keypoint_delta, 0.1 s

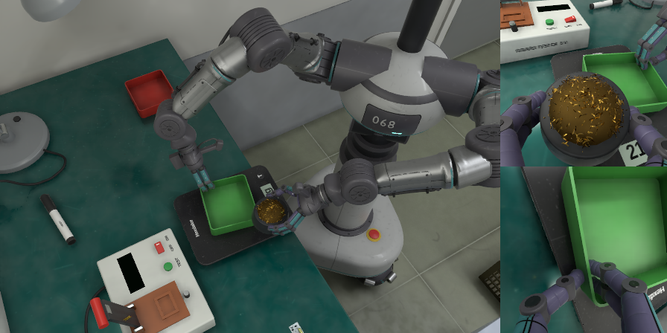R -83 807 485, 35 89 -29, 17 -37 -91, 0, tips 0 -5 96, 8 6 97, -8 6 97. L 48 748 388, -84 54 -7, -8 1 100, 59, tips 0 37 96, 8 -33 97, -8 -35 97. Camera 844, 1 84 55, 100 -1 0

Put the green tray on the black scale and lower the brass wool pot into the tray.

R506499494498501498497501497t500508496i500493497m500494497 L500500500502499486499499515t500468494i500525496m500526497
